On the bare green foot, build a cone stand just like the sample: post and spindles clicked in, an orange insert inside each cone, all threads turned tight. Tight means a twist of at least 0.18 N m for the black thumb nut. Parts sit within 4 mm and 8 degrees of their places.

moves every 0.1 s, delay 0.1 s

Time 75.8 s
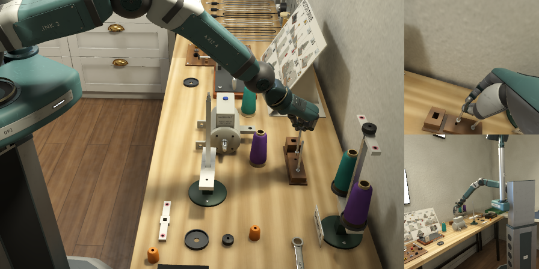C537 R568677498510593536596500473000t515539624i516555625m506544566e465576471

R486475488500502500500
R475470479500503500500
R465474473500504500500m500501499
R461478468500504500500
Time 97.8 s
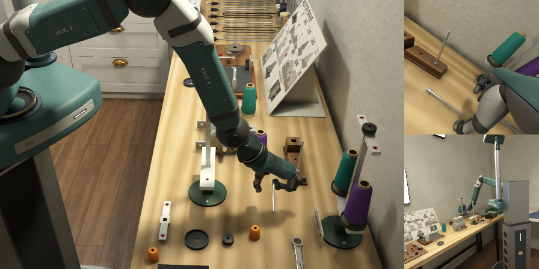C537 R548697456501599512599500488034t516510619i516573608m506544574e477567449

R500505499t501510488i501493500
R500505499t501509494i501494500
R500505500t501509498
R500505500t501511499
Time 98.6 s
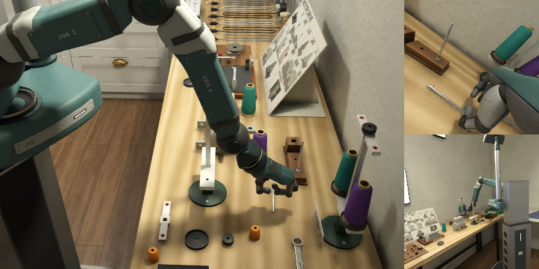C537 R548702456501599512599500488012t517526606i518562607m506543574e479571449

R500505500t501503500i500501500m500500501
R500505500t501504500
R500505499t500500499i500499500m499500500
R500505499t500502500i500500501
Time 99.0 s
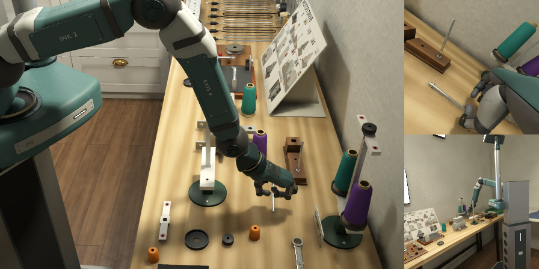C537 R548705456502599512599500488009t518529606i518563607m506543574e480573449

Ri500498500m500500499
R500501500t500504499i500497498m501500497
Rt500501500i500501500m500500501
hold
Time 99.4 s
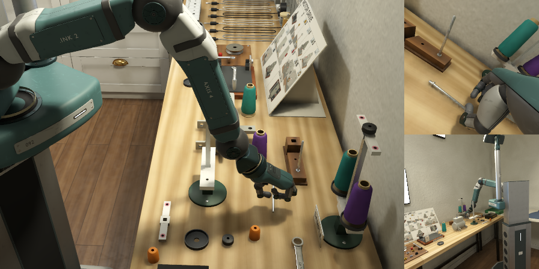C537 R548705456502599512599500488005t518532605i518561607m506543572e480574449

R500501500
R500507500
R500514500
R500516500
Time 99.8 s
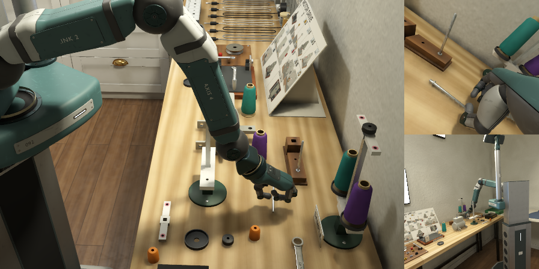C537 R548708456501599512599500488007t518531606i518563608m506543574e481576449

R500514500
R499511500
R500508500
hold
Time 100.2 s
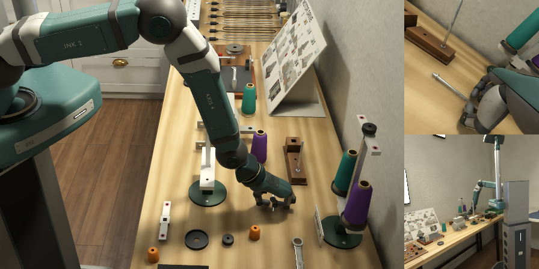C537 R548713457501599512599500488007t518531606i518563608m506543574e482581449

hold
hold
R500501499
hold
R500501500
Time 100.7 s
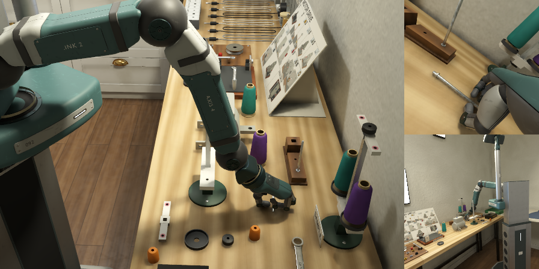C537 R548714456502599512599500488007t518531606i518563608m506543574e482581449

hold
hold
Rt500504500i500495500
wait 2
Rt500502500i501495500
hold
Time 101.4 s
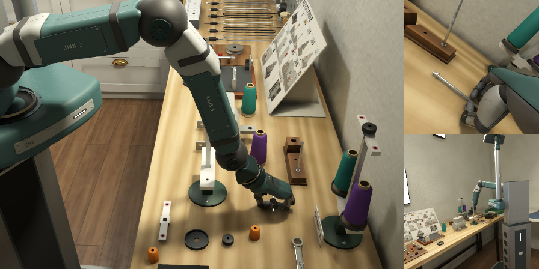C537 R548714456502599512599500488000t518535606i518558608m506543574e482581449

Rt500497500i501495500
Ri500496500
Ri500496500
Rt500501500i499500500
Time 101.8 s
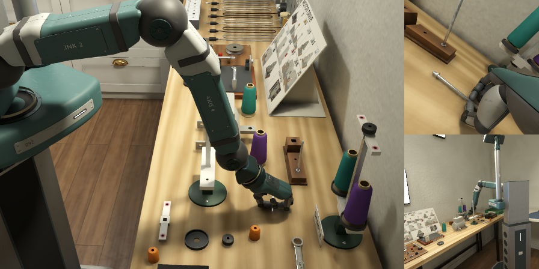C537 R548714456502599512599500488000t518533606i519554607m506543574e482581449

Rt500504499i500498499m501500497
R499498500499499500500
R500495500498498500500t500503499m500500497
R500491500498497500500t500503499i500498499m500500497
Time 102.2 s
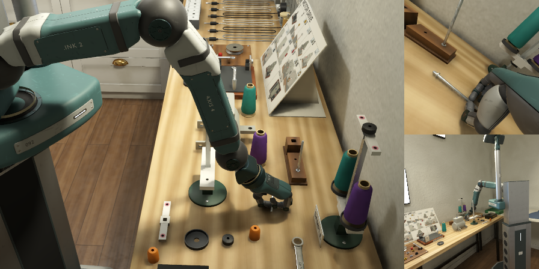C537 R548713456501599511599500489000t518536605i519552607m507543572e482580449

R500489500497496500500m500500497
R501487499496495500500t500502500i500498500m500500497
R502485497495494501500t500501500i500499500m500500497
R502484495494493501500m500501498
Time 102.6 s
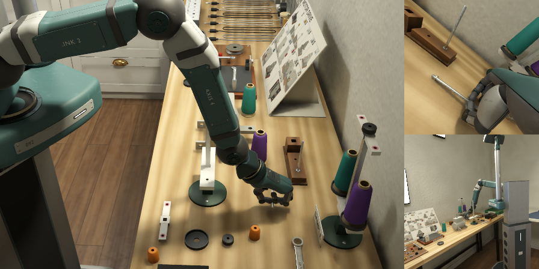C537 R548708456501600506600499495000t518536606i519552608m507543568e481576449

R502483495493491500500t500502500i500498499m500501500
R501484495491488499500
R501486494489486499500m500500501
R500488494488485499500t500502499
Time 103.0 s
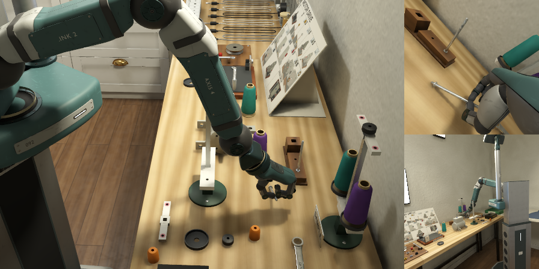C537 R549702453501600494599499511000t518536606i519552608m507544567e479570448

R500488494488485498500
R501489494488485497500
R501489494488486496500
R500489494488486496500
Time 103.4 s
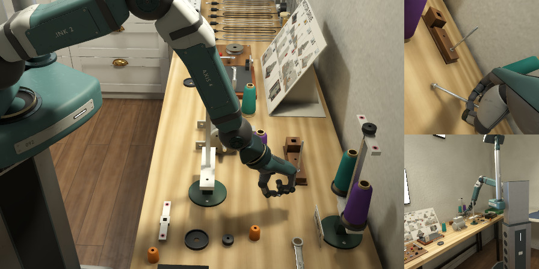C537 R549697450508597478595499533000t518536606i519553608m507544568e477567448

R500489495488486495500
R500490495488486494500
R499490496488487493500
R499489496488488493500
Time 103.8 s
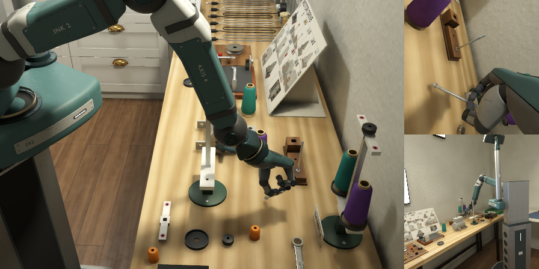C537 R550692447522590464586499551000t518536606i519553608m507544568e476564448

R500487497489490494500
R500485497492492495500
R499484498495495496500
R499487498497498498500
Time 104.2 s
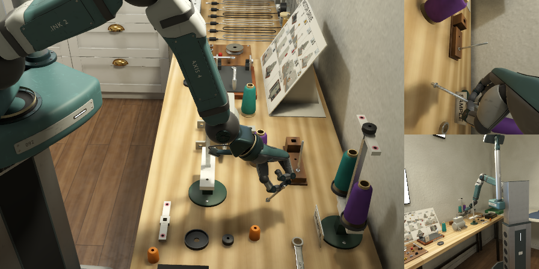C537 R550686446536582455578500563000t518536606i519553608m507544568e474560448

R499494499
hold
R501500500500500500500
hold
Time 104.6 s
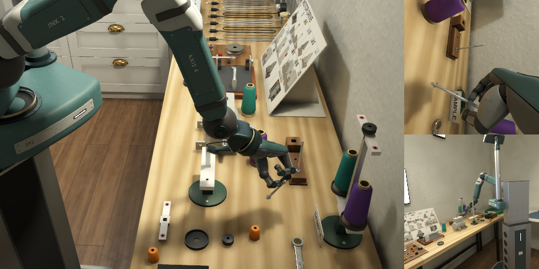C537 R550683446537581455577500563000t518536606i519553608m507544568e473558448

R500500500502502501500
R500501500505504502500
R500501499507506503500
R500502499507507504500
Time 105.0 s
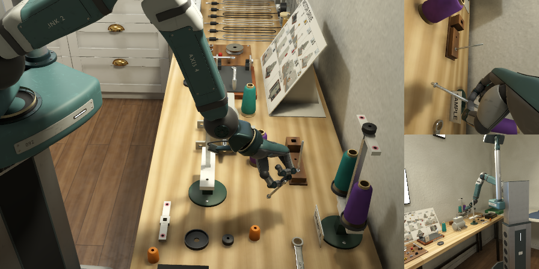C537 R550684446534584457580499560000t518536606i519553608m507544568e473558447

R500502499507507504500
R500502500507507503500
R501502500507508503500
R501502499507508504500
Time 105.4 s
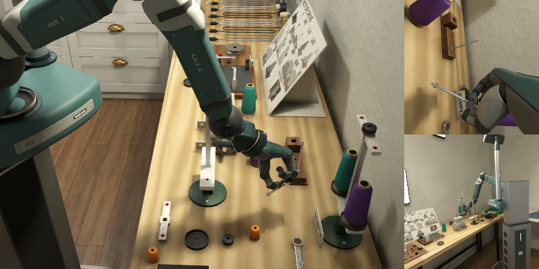C537 R550685446525589463586498551000t518536606i519553608m507544568e473559447

R500502499507508504500
R500502500507508503500
R500502500507508503500
R500502499506508504500
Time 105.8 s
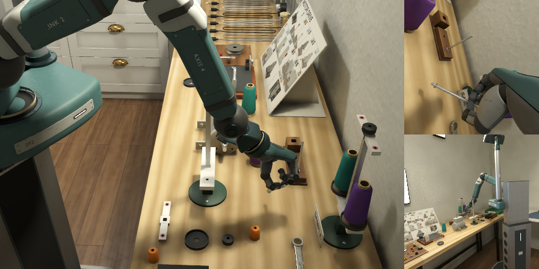C537 R550686446516594470591498541000t518536606i519553608m507544568e473559446

R501501499506508504500
R501501499506508503500
R500502499505506502500
hold
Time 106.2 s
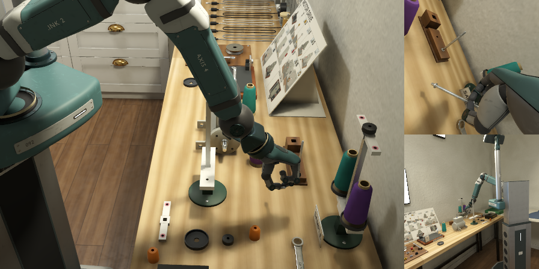C537 R550687446508597477595500530000t518536606i519553608m507544568e474560445

R500500500
R500499500500500500500
hold
R498494498498497499500
R495485494493492498500
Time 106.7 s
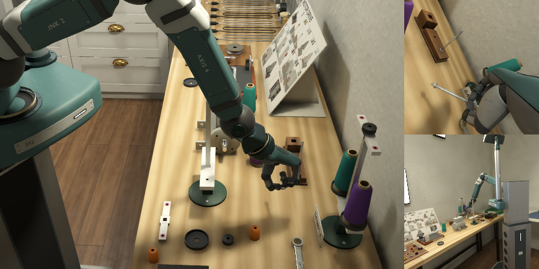C537 R550687446507597478596500529000t518536606i519553608m507544568e473559445

R489479488489488496500
R483479481486488495500
R479481477487489495500
R479483478488492495500
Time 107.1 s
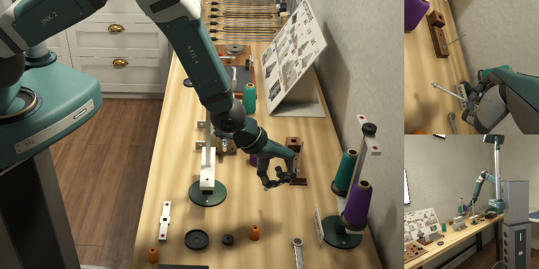C537 R545678439518592464590500544000t518536606i519553608m507544568e468551443

R484487485491494496500
R492494493
hold
hold
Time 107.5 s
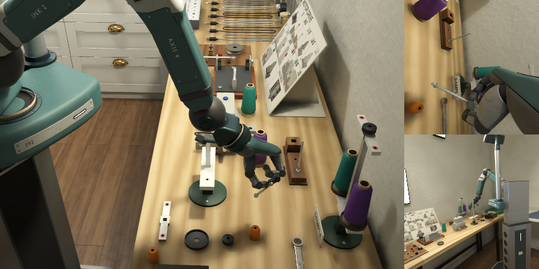C537 R540674434525587457587500550000t518536606i519553608m507544568e465547442

hold
R500500499 B495500500
B483500500
B469500500
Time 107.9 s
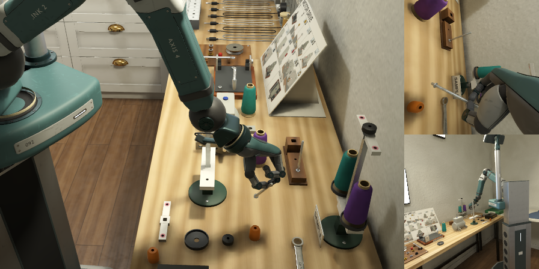C537 R539674434524587457587501550000t518536606i519553608m507544568e463547443

B461500500
B463500500
B475500500
hold
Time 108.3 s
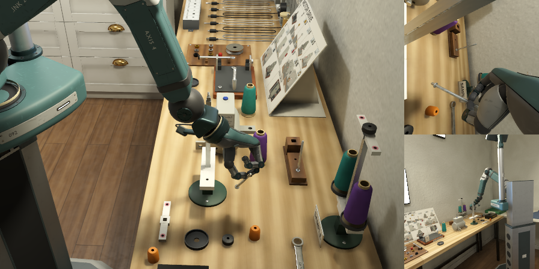C537 R526674443525587456587500550000t518536606i519553608m507544568e451547451

hold
hold
hold
hold
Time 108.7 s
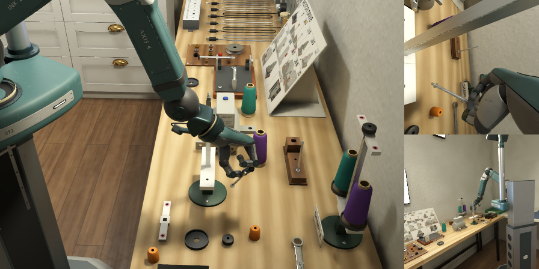C537 R526674443524587457587500550000t518536606i519553608m507544568e451547451

hold
hold
R500486501499499499500
R499470502497497499500
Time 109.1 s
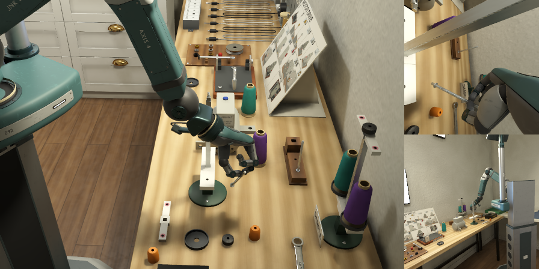C537 R526674443525587456587500550000t518536606i519553608m507544568e450546451

R499458504496495498500
R499452507495494497500
R499453515494491497500
R499458525493488496500
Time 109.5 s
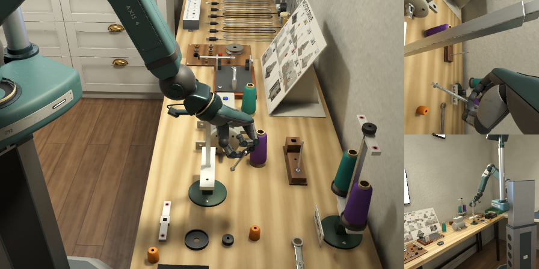C537 R526655446532583453582500557000t518536606i519553608m507544568e438534454

R498464535493486495500
R497470542493485495500
R493475545493485494500
R489481546493484493500
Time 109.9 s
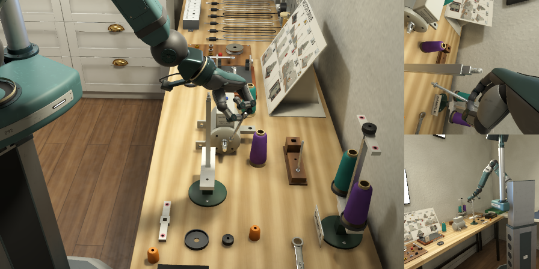C537 R525640461547575453569502572000t518536606i519553608m507544568e428528459

R481491545493485493500
R475504540494485493500i501497498
R472522529494488492500t500503499i501496498
R472537518494490491500m500500499
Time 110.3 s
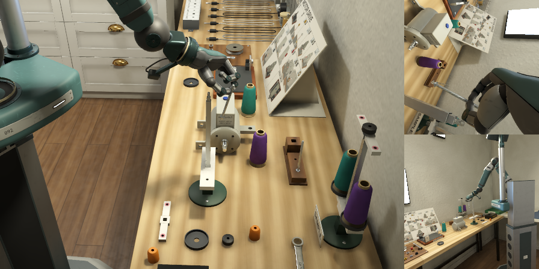C537 R515640479566562459550503586000t518536606i519552608m507544568e425527465

R477547510494492490500i501495497m500500498
R483549505494494491500i501497498
R489542502495495492500t499502499i500497498m499500500
R493532501497497494500t500502499m500500501
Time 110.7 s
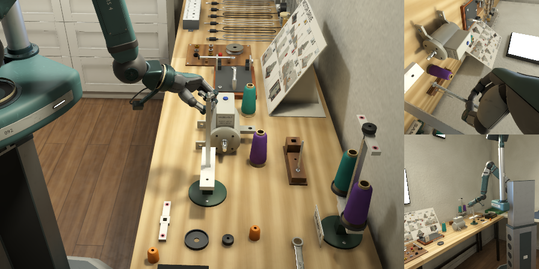C537 R508657481577551461543504590000t518536607i520552608m507544566e443541471

R496517501499498497500
R499506501m500500501
hold
R500499500500500500500
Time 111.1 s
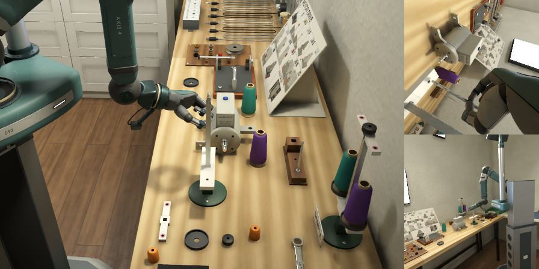C537 R507663482580547462541504591000t518536607i519552608m506544567e448546473

hold
hold
R499501500498499498500
R499502500497498497500
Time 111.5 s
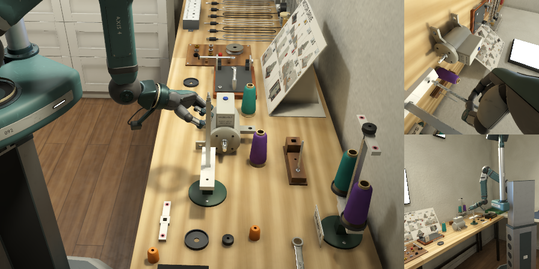C537 R507663482581545462540505591000t518536607i519552608m506544567e448546473

R500502500497498496500
R500502500497498497500
R499501500498499498500
R499500500499499499500
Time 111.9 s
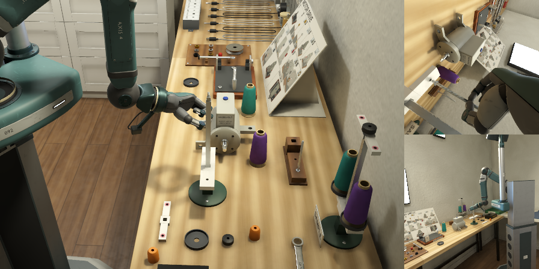C537 R507664482583540462538507592000t518536607i519552608m506544567e450548474

hold
hold
R501501500
R501502500
R500503499
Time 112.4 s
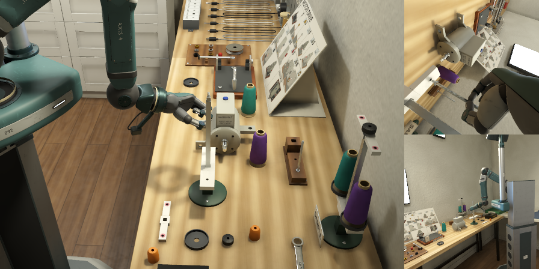C537 R507664482584540462538507592000t518536607i519552608m506544567e450549474

R500503499
R500504500
R500504500500500500500
R500503500
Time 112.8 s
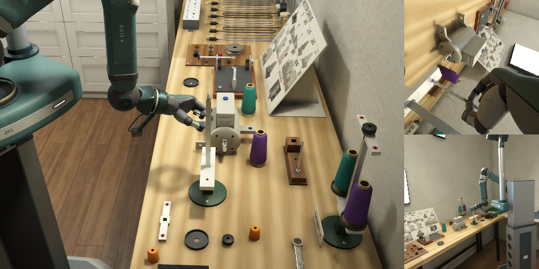C537 R507666482584540462538507592000t518536607i519552608m506544567e451551474

R500502500
R499502500
hold
hold
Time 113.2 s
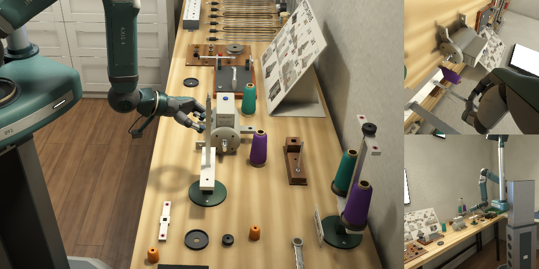C537 R507667482584540462538507592000t518536607i519552608m506544567e452551474

hold
hold
R500501500
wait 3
Rt500501499i500499499
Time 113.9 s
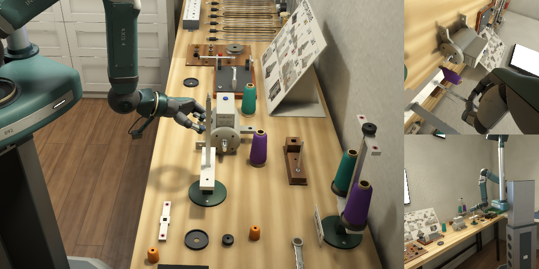C537 R507667482584540462538507592000t518536607i519552608m506544567e452552474

Rt499500500i500499500
Rt500498500i500502500
Rt500495501i499504500
Rt500492500i499511500m500500502
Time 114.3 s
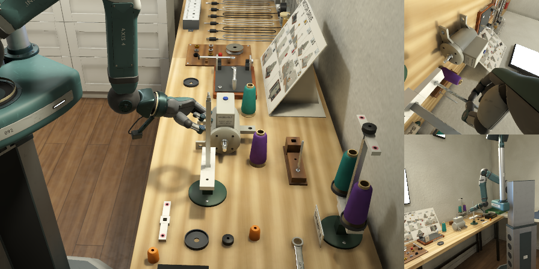C537 R507667482584540462538507592000t518534607i519554608m506544567e452552474

Rt500496500
Rm500501503
Rm500500502
R500493499m500500504
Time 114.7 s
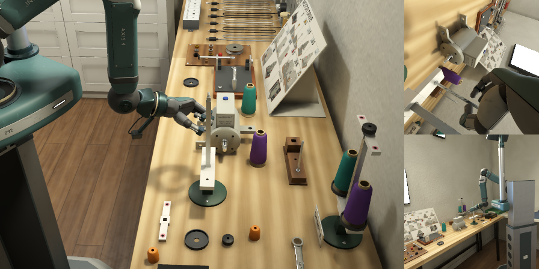C537 R507667482584540462538507592009t518530607i518563608m506544571e452552474

R500481499m500499504
R500473500
R499472500
R500480500
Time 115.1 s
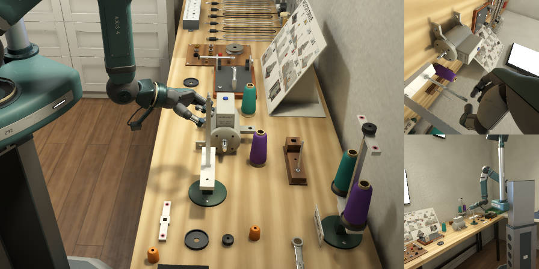C537 R507657482584540462538507592008t518530607i518563608m506543574e445543472

R500491500
hold
hold
R494497502500499500500
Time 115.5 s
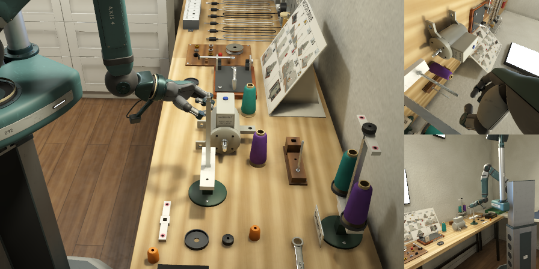C537 R507655482584540462538507592008t518530607i518563608m506543574e443541472

R489494504500498500500
R491495504
hold
hold
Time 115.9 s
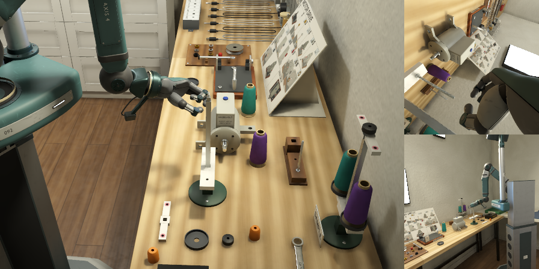C537 R504653484584540464537507593008t518530607i518563608m506543574e441539472

hold
hold
Rt500498504i498504506
Rt500486514i497517515
